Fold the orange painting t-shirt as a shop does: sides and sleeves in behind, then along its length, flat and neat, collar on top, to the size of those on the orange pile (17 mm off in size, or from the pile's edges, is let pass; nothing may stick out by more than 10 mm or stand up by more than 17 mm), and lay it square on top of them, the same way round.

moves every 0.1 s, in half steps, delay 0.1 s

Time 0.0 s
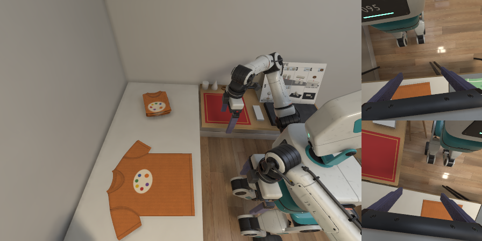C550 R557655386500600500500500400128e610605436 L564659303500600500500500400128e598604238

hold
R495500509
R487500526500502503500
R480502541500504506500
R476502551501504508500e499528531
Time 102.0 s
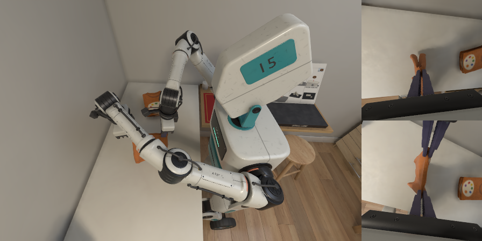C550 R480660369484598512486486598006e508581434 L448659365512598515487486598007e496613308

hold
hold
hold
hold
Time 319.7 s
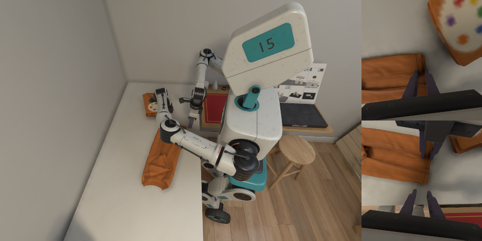C550 R518708422490599502521500598036e541630493 L485718430515599497521500598030e490639360

L501498508500500500504
R496500502 L500494506
R495502503499500501500 L501492501
R490502505497500503500 L500486500
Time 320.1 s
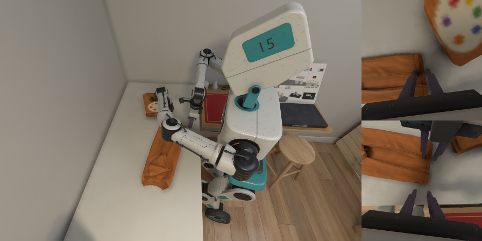C550 R517708422490599502521500598036e541630493 L485717432515599497522500598034e491640362

R488502505498500506500 L499484499
R485504508498500506500 L500484500
R482506508499500504500 L499488501
R478506510498500506500 L490492502499500501500
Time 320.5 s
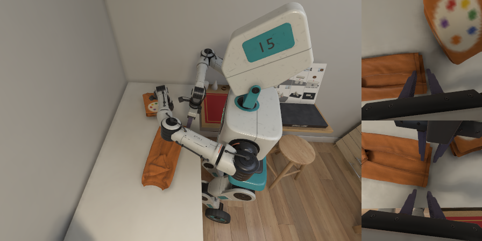C550 R515708424486599500521503598036e543631495 L485714432515599497521500598034e490638361

R475506510 L482496502499500504500
R475508510498500506500 L471500506499500507500
R474510509498500506500 L462500506499500507500
R476510508498500506500 L463500505499500507500
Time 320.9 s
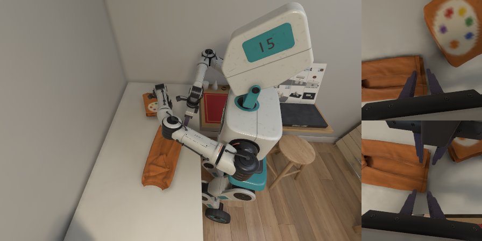C550 R509710426483598499521505598036e545632497 L481713433512599496521501598034e492637363

R481512507 L468500503499500507500
R489516503 L480504504
R497518500 L492508503499500501500
R500520500 L497516500
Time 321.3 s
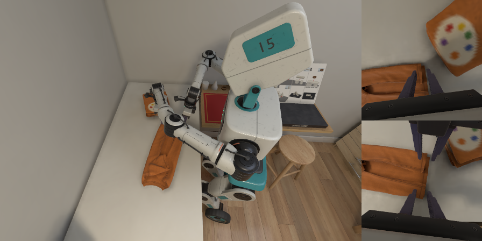C550 R505713427481598497521507598036e546635498 L474713434508600495521503598034e494638366

R500522500 L500522500
R500520500e497506497 L500524500
R500518500e497502497 L500522500e501506501
R500516500 L500518500e501504501
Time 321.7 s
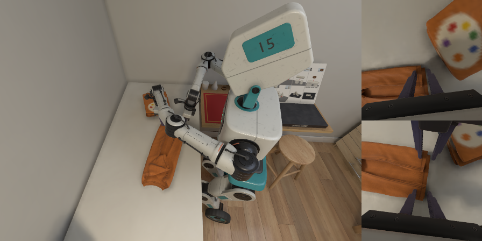C550 R505718427480598498521507598036e545637497 L474718434508600495521504598034e495641367

R500512500499500501495 L500512500500500500496e501504501
R500506497 L501508499
R498502496500500500490 L500502497500500500491
R498500493 L498502496
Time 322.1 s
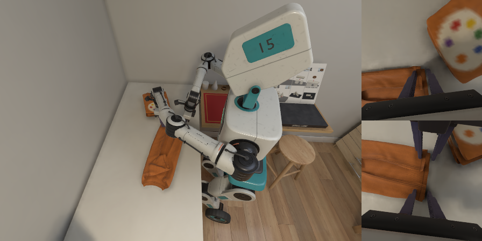C550 R505720427480598497521507597036e545638498 L474720433508600495521504598034e495641368

R500500494500500500495 L497502495500500500488
R498502496 L498502493
R498502496500500500495 L500502494500500500495
R498502493 L498502496
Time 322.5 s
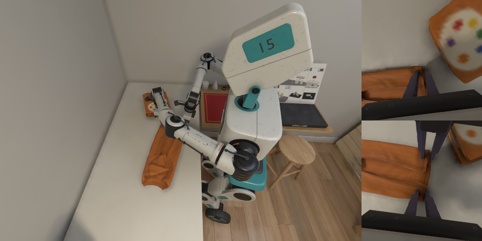C550 R505720426480598497521507598021e544638497 L474720432508600494521504598020e494641366

R500502494500500500495 L498502496500500500495
R498502496 L498502493
R498502496500500500497 L498504493500500500497
R498502493 L498504493
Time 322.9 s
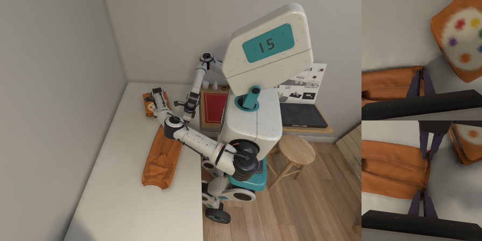C550 R505720425480598497521507598011e543638496 L474720431508600494521504598011e493641365

hold
R498502496 L498504496
hold
L498502496
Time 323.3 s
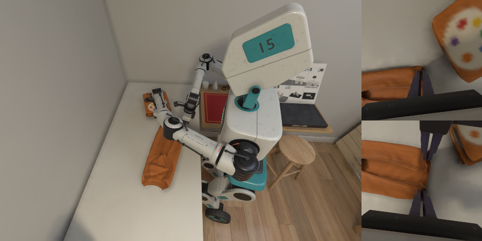C550 R504720423480598497521507597008e542638495 L474720430508600495521504598007e492641364

R499500499
R500496497501500499500 L500496497503500500500
R500490497504500498500 L500490497504500498500
R500484497506500500500 L498482496504500498495
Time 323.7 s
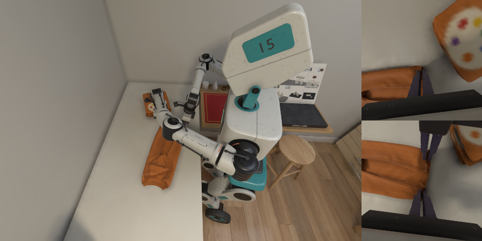C550 R504719423480598498521506598007e541637494 L473719430508600496521502598006e491640362

R500480497506500500500 L498476496504500498500
R498476496504500498500 L498474496
R498472496504500498500 L498472496
R498474496 L498472496
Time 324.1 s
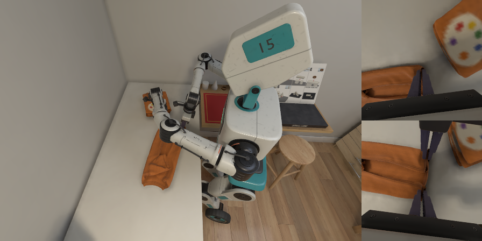C550 R504715422481598501521503598007e539635492 L473715429509600498521500598006e489638359

R498476496503500500500 L500476494
R498480496 L501480496
R498484496501500499500 L500484497
R499490499 L499492499
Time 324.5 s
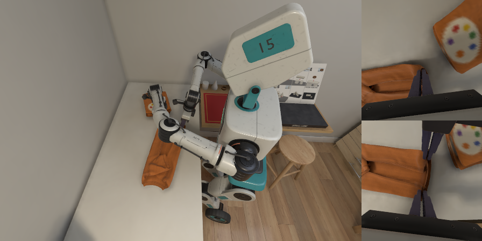C550 R504710421481598503521501598007e537632491 L473710428509600498521500598004e488635357

hold
hold
L500500500
R500498500 L500498500
R501492499503500500500 L500490500e501486496
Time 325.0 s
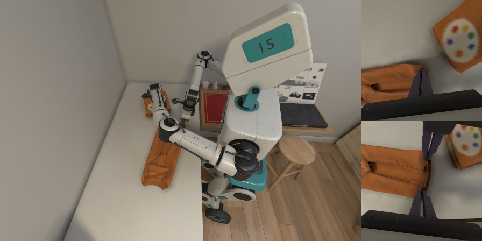C550 R504708421482598504521500598007e537631490 L473709428509600498521500598004e488634357

R501482499 L500482500503500500500
R500476497501502499500 L499476499504500498500
R499474499503502497500 L500474497503500497500
R500472497504500498500e494476489 L501474499503500497500
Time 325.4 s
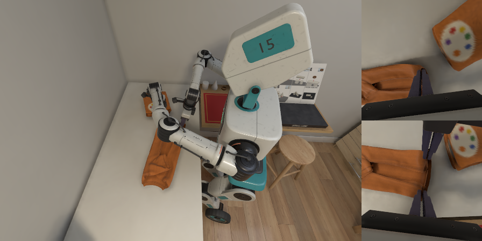C550 R504705421482598505522499598007e537629489 L473705428509600500521498598004e488632356

R500472497504500498500e495472490 L500472497504500498500
R498470496504500498500e494480489 L498468496504500498500
R498468496503500497500e495480488 L500466497504500498500
R498464496504500498495e495478488 L500464497503500497500
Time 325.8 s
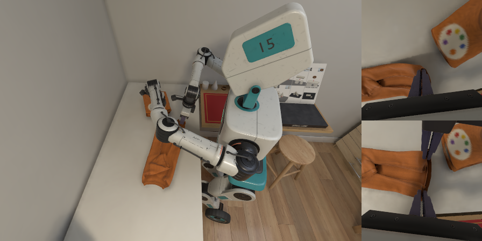C550 R504698420483598508522496598007e535624487 L473698427511599502521495598004e487629353

R498462496504500498500e495478488 L498462496504500498500
R498456496505500497500 L498456496507500498500
R500452494507500498500 L500452494507500498500
R498450493508502499500 L498450493505498497500
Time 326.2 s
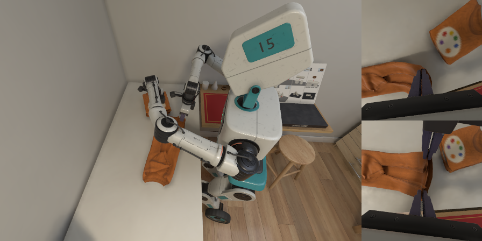C550 R503688419485598512522492597005e534617483 L472688426512599507521491597004e486624349

R498452493507502498500 L498452493505498497500
R498462490505500497500 L498462490507500498500
R496476486504500498500 L496474486
R494488476 L493488475
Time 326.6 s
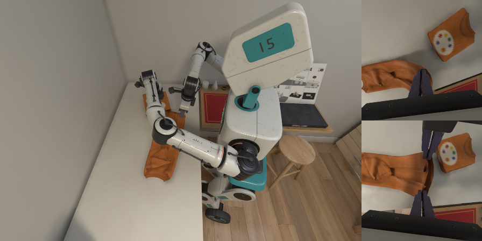C550 R503679417486598516522487597005e533613479 L472680424513599511520487597004e485621346

R492496464 L492498464e491492462
R489500453 L490500451
R487500446 L488500444
R488502444 L488502447
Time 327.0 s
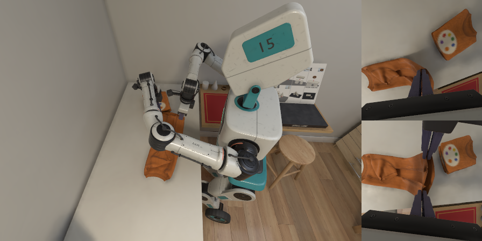C550 R501678410487598517522486596005e528611471 L470678416513599511520486597004e483619337

R487504448 L489504450
R489510453499500501500 L489510453
R490516454497500503500 L489516453497500500500e496502459
R490520454 L490520454e498500463
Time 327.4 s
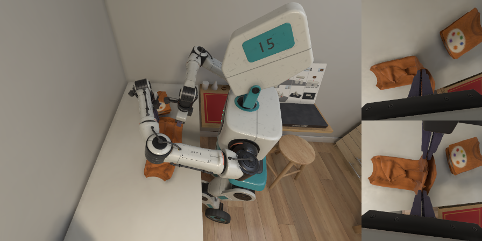C550 R499679398486598517523486596005e523611460 L468679405513598511521486597004e481621326

R490524457497500500500 L490522457497500500500
R491526459494500500500 L491526459497500500500
R491526462 L491528462496500502500
R492526464496498502500 L494526465
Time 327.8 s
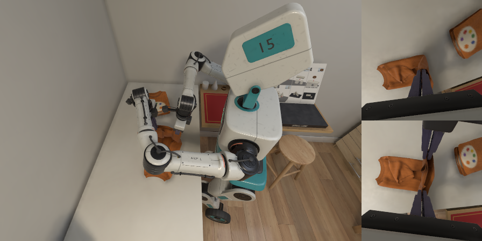C550 R496685387486598514523489597005e519615450 L465685394513599509520489597004e480623316

R492526466 L492526466497500500500
R493528469497500500500 L491528468496500499500
R494530471496500502500 L494530471494500500500
R494530473 L494532473
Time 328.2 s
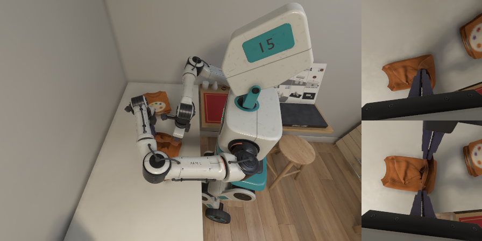C550 R495690381485598512522491597005e518617446 L464690388513599507521491597004e480625312

R494530476496500502500 L494530476497500500500
R495530479 L496530478497500500500e501506487
R496528480496498502500 L496528480496502502500
R496526480 L496526483
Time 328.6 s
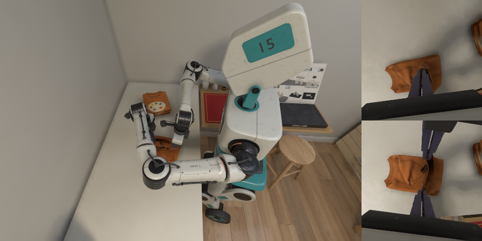C550 R494698375484598510522494597005e516622441 L463698381512599503521494598004e480628308

R496526486497500500500 L496526486497500500500
R498526487496500502500 L496524486
R497524489496500502500 L497524489497500503500
R498522490497500500500 L498522490496500502500
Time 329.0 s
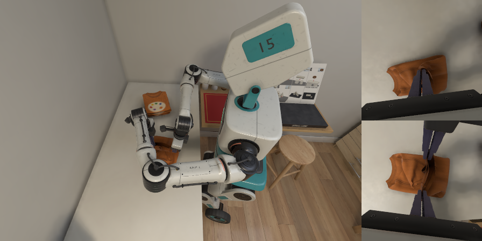C550 R493703372484598507522496598005e516625440 L462703378512599501521496598004e480630307

R499518492497500500500 L499518492
R498510496 L498512496
hold
R500500500 L500500500
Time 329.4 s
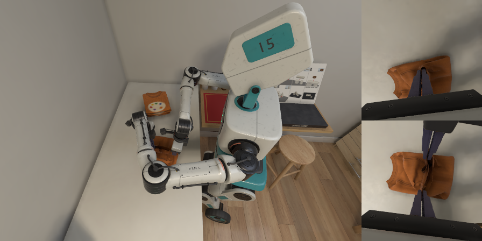C550 R493707370483598505522498598005e515627439 L462707377511599500521498598004e480632307

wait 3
R500500503 L500500503 B500500501
L499500504 B500500504
R499500504500502500500 L500500506500502500500 B500500507
R500500506 L502500507 B500500509
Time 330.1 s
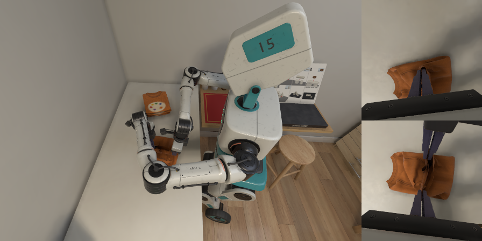C550 R493707369483598505521498598005e514627439 L462707376511599500521498598004e481632306

R501500508500502500500 L501500511500502500500 B500500511
R499500513500504500500 L500500516500504500500 B500500514
R498500514500506500500 L501500520500506500500 B500500517
R500500516500506500500 L501500523500506500500 B500500519
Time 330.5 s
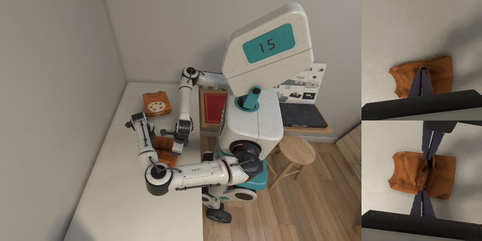C550 R493707368483598505520499598005e512627438 L462707374511599500519498598004e483632305

R500500518500506500500 L500500524500506500500e497494524 B500500520
R499500523500506500500 L500500530500506500500 B500500521
R499500526500508500500 L499498534501506501500 B500500521
R497500527501508499500 L501500535501508501500 B500500522
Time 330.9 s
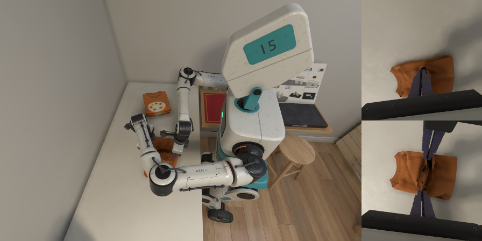C550 R493707367483598505519499598005e508626438 L462707373511599500518498598004e487632305

R500500527501508499500 L501500535500508500500 B500500522
R499500528500508500500 L501500535500508500500 B500500522
R497500527500508500500 L499500537500508500500 B500500521
R499500526500508500500 L499500537499508501500 B500500520
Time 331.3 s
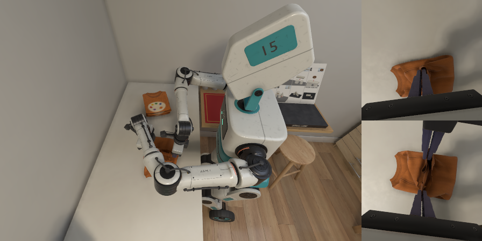C550 R493707367483598505518498598005e505626437 L462707372511599500518498598004e489632306

R499500526500508500500 L501500535499508501500 B500500518
R499500526500508500500 L501500533501508501500 B500500516
R499500523500508500500 L500500530501508501500e499496526 B500500515
R498500520500506500500 L500500527500506500500e499494528 B500500512
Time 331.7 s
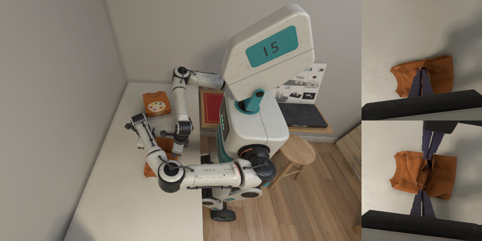C550 R493707367483598505519499598005e501626438 L462707373510599500519498598004e493633309

R500500518500504500500 L500500524500504500500 B500500509
R498500517500504500500 L500500521500504500500 B500500507
R499500513501504499500 L501500517500504500500
R501500508501504499500 L499500513500504500500
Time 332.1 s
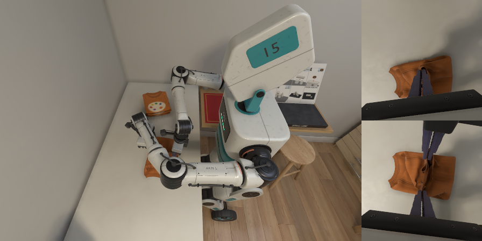C550 R493707368483598505520499598005e499625439 L462707375511599500519498598004e494633311

R499500507 L499500510
L502500507
R500500503 L500500503
hold
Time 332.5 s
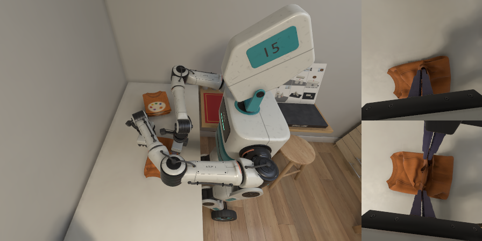C550 R493707370484599505521498598005e499625440 L462707377510599499521498598004e494633313

L500500500
hold
hold
R500500500 L500500500
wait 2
R498494496 L498494496
R497488492 L497486492503500500500
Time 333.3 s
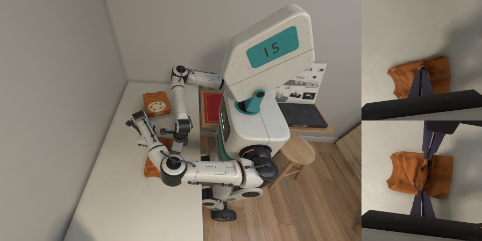C550 R493707370484599505521498598005e499625440 L462707377511599499521498598004e494633313

R496482486500500503500 L497480489506500500500
R496480483 L495480485507500498500
R495482482 L495482479505500497500
R493484478501502501500 L494484476505502497500
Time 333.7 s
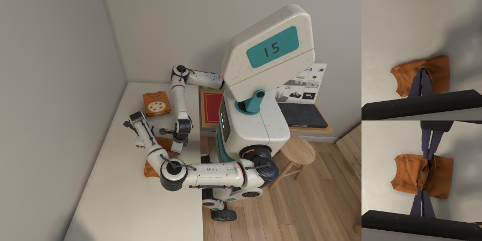C550 R492703367483598505521498598005e500624437 L461703374511599503521494598004e494632309

R491490471 L493490472507500498500
R491498465501500501500 L492498466508500499500
R492502461 L491504462510500498500
R492502461501500501500 L491504459508500497500
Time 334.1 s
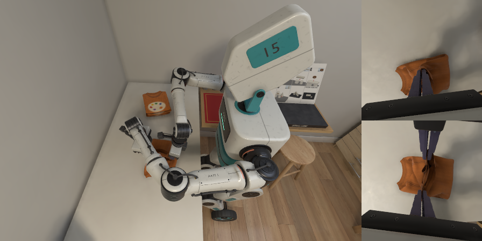C550 R490701360482598507522497598005e500623431 L459701367512599509521489597004e495632301

R492506461 L492506461508500497500e510506458
R492510464503500500500 L494508465510498498500e512508457
R491516468 L493516469510498498500e509514465
R494524468500500500500 L492526466510500498500e509516468
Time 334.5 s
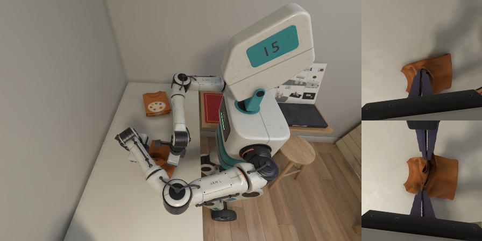C550 R488703352483598509522495597005e501624421 L457703359514598516520481596004e497634292

R494528476500500500500 L493528475508500497500
R495528479501500501500 L495526479507500498500
R496528483 L496528483506500500500
R497524489500500500500 L498524490506500500500
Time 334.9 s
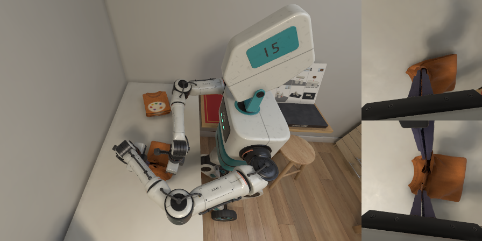C550 R487709346482598510522494597005e502629414 L456709353515596522520475595004e499638286

R498520493 L498522493
R498518493 L498518493503500500500
R498512496 L498512496
hold
